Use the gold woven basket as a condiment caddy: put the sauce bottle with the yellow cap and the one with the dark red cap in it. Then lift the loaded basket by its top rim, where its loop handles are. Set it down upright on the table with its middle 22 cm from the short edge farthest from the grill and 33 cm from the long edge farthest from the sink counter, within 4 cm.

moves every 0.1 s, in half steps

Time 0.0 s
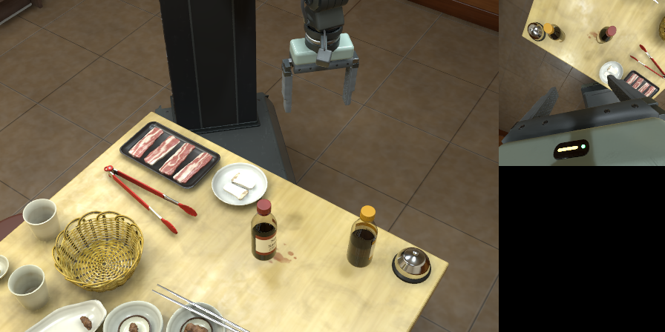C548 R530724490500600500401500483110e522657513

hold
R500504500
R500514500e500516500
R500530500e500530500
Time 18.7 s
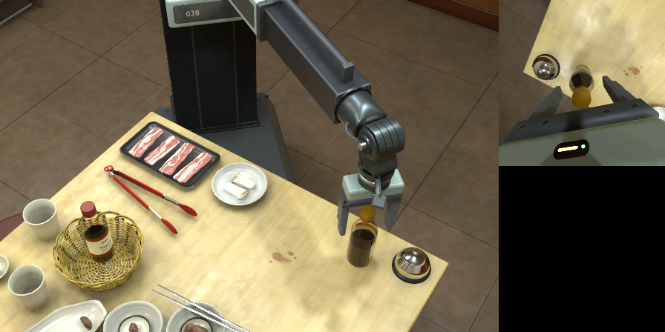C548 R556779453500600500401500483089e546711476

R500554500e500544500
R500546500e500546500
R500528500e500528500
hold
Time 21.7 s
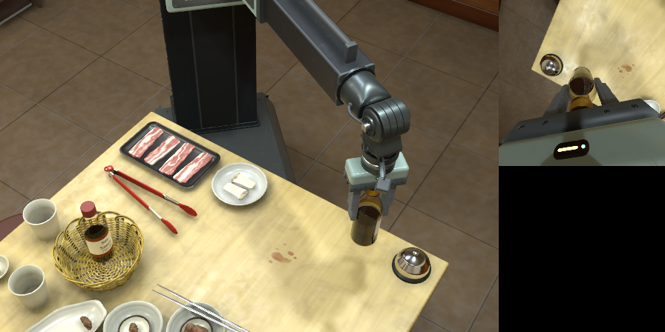C548 R556766453500600500401500483055e546699475

R501464502e499464503
R500482500
hold
hold
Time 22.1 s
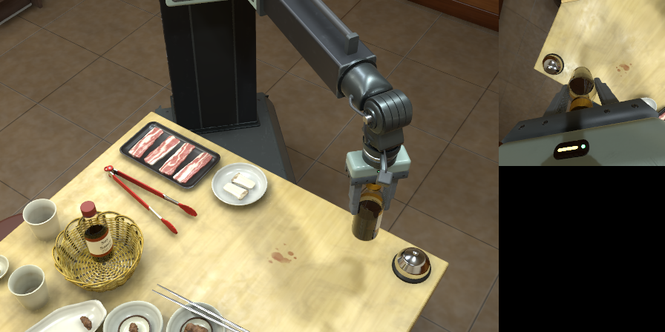C548 R556761453500600500401500483055e546694476

hold
hold
R481500500
R460500499
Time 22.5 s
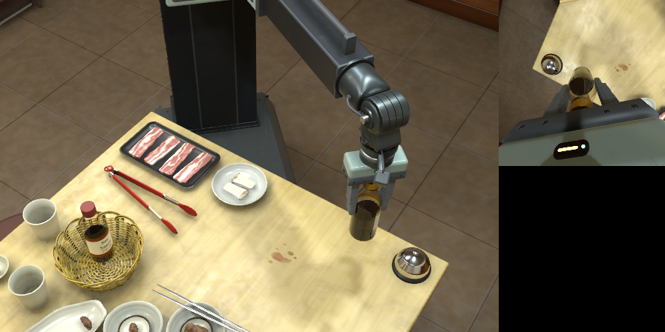C548 R554761453500600500401500483055e545694476

R435500495
R417500492
R403500493
R394498493
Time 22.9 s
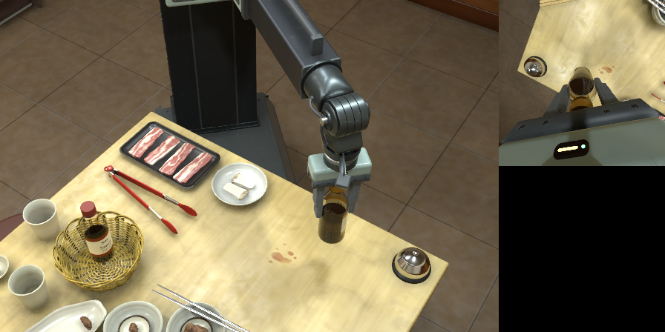C548 R535761452500600500401500483055e530694475

R387498492
R387498490
R387500490
R387500492
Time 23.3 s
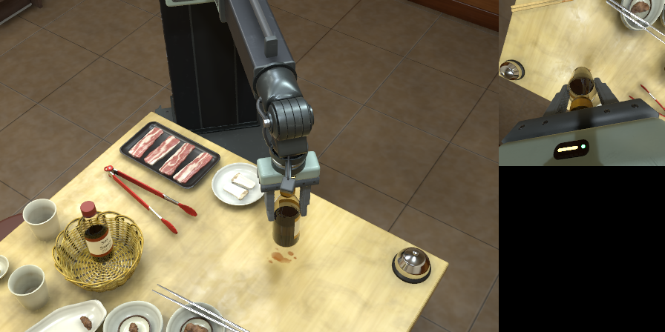C548 R511761450500600500401500483055e509694474

R387500492
R389498491
R389498491
R389500491
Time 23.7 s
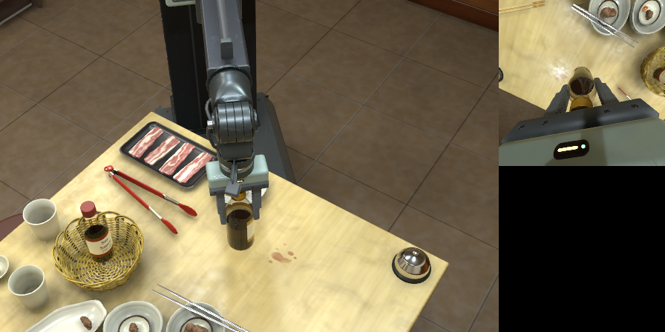C548 R488761448500600500401500483055e488694473

R387500492
R389500491
R387498492
R387498492
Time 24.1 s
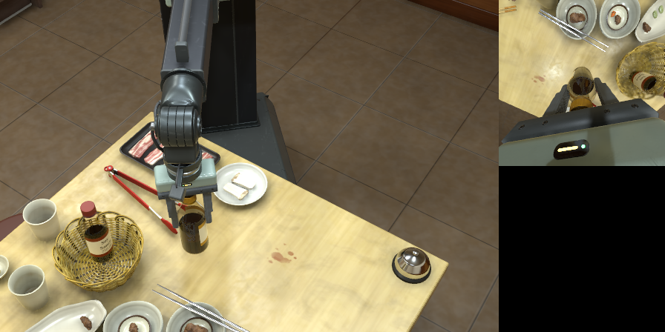C548 R464761447500600500401500483055e468694471

R387498492
R389500491
R389500491
R391500490
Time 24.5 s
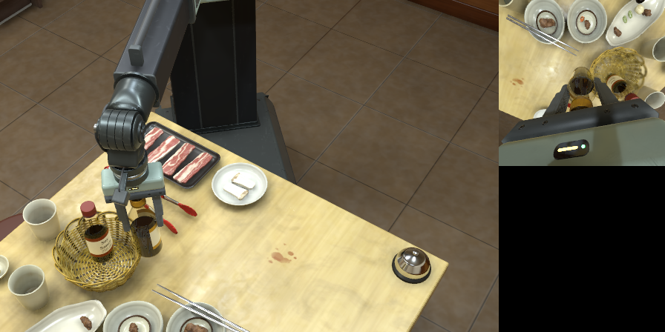C548 R443761445500600500401500483055e447694469

R396500493
R405500494
R418500494
R435500495
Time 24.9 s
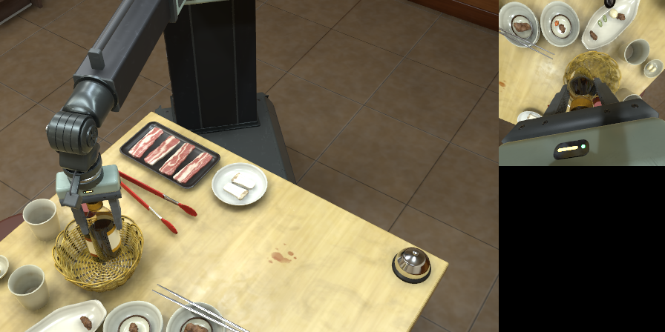C548 R421761444500600500401500483055e429694467

R456500496
R472500499
R487500498
hold
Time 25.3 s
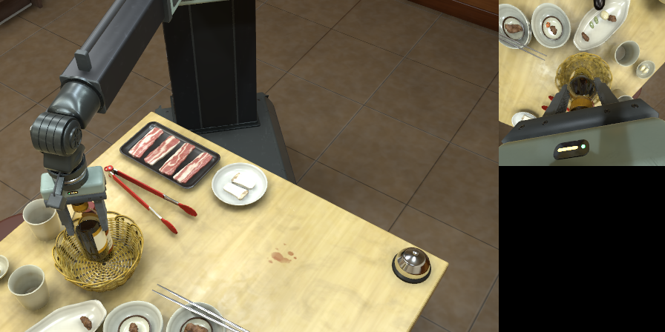C548 R415761443500600500401500483055e423694467

R500500500
hold
hold
R502508499e501510502
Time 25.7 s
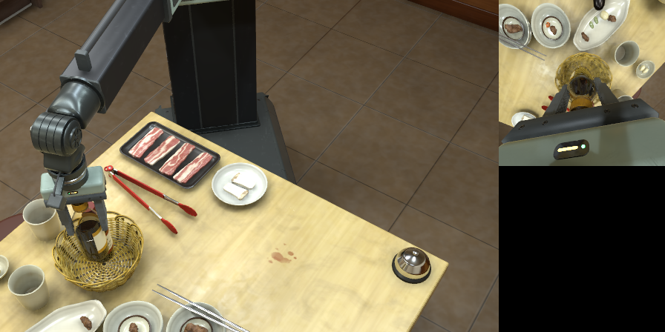C548 R415761443500600500401500483055e423694467

R500524500e501526502
R500540500e501538502
R501552502e501546502
R501556502e501546502
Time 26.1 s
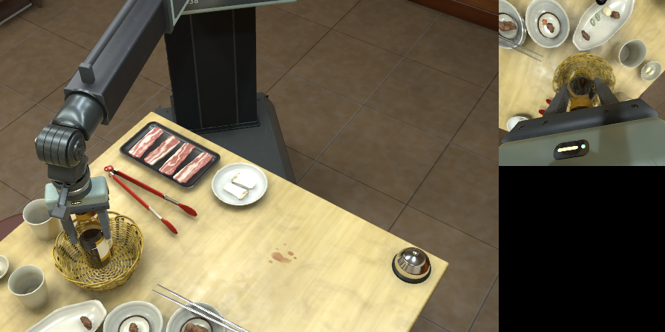C548 R416770443500600500401500483055e423701467

R500558500e500544500
R500556500e500544500
R500556500e500546500
R500552500e500544500
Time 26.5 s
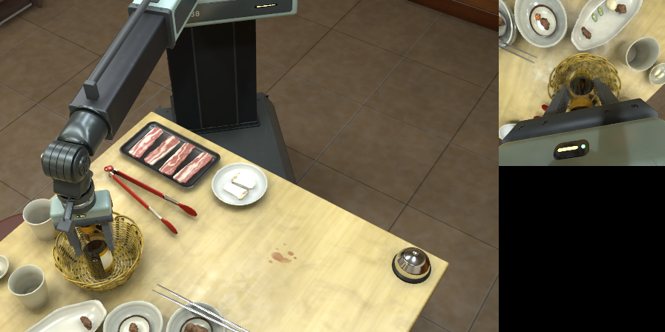C548 R415780443500600500401500483055e423711467

R500542500e500544500
R500524500e500526500
Re500508500
hold
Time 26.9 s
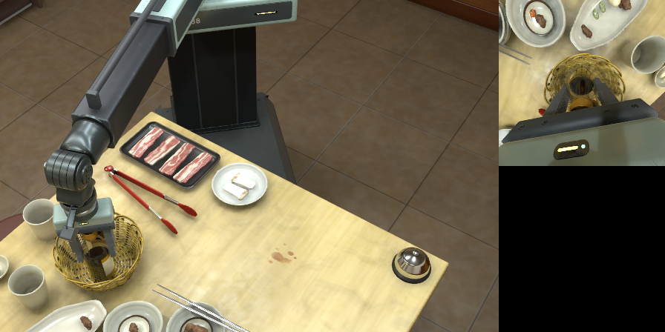C548 R415784443500600500401500483055e423717467

hold
hold
R500500500500500500535
hold
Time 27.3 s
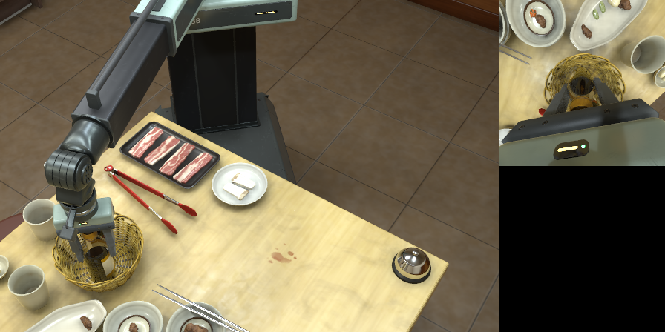C548 R415784443500600500401500483055e423717467

hold
hold
hold
hold
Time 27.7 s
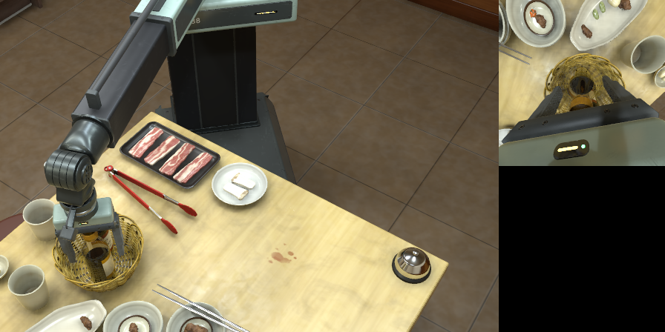C548 R415784443500600500401500483090e423717467

hold
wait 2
R500490500e501490502
R501474502e501474502
R501458502e501462502
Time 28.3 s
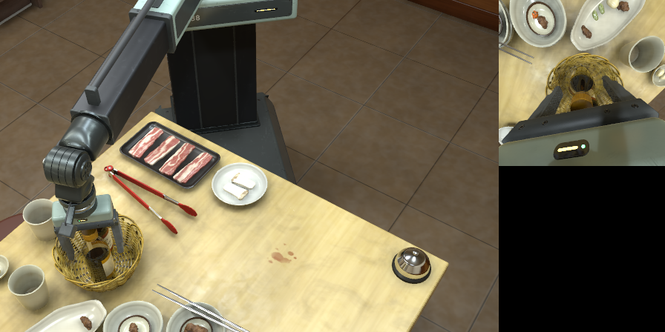C548 R416781443500600500401500483090e423715467

R500446500e500454500
R500440500e500454500
R500442500e500456500
R500442500e500456500
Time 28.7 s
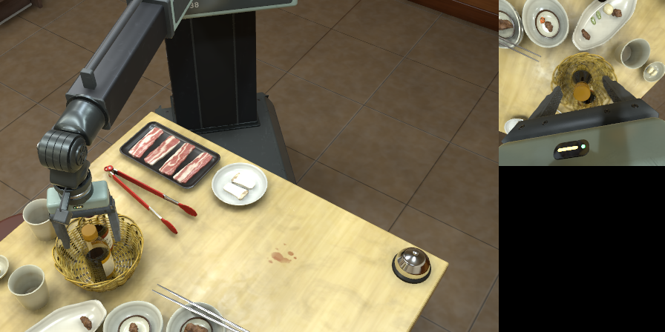C548 R416770443500600500401500483090e423705467

R500442500e500454500
R500444500e500456500
R500450500e500454500
R500466500e500466500
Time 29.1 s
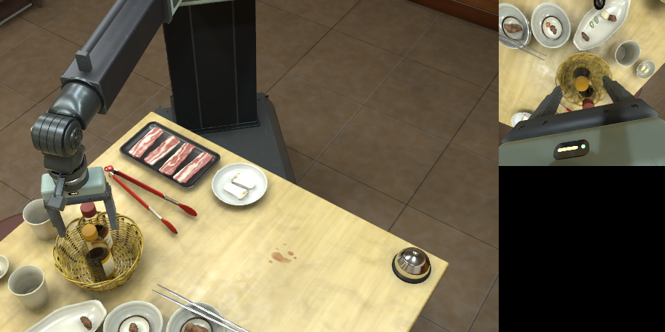C548 R416762443500600500401500483090e423695467

hold
hold
hold
hold
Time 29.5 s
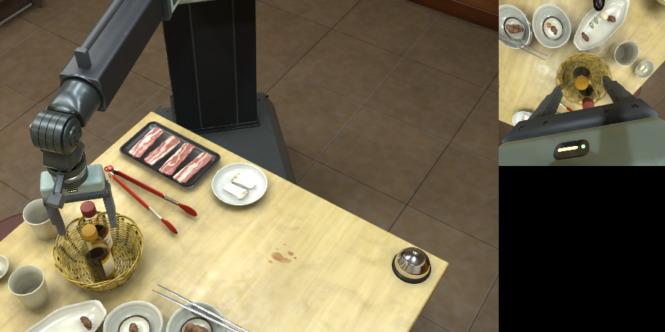C548 R416760443500600500401500483090e423693467

R518498509499500509466
R536496519496500518500
R549494528494500527500
R553490531494500532500
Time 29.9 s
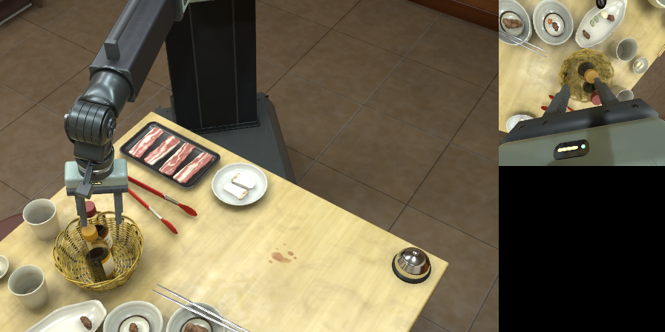C548 R422759447488599498402488483055e435693472

R558486533494500532500
R557480531496500531500
R549480526496502527500
R538482519496502520500
